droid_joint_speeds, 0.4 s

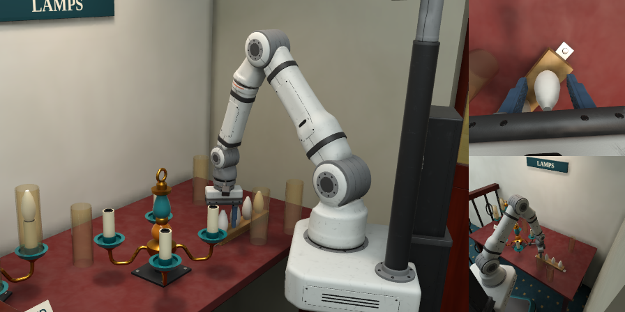R joints 36 38 124 0 18 34, 405 -251 55, 0 0 -100, 94 34 0, 57. Torso joints 517. Camera 92 1384 809, 16 -94 -30, -98 -18 4

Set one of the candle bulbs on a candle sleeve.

[0.00, 0.00, 0.00, 0.00, 0.00, 0.00, 0.74, 0.000]
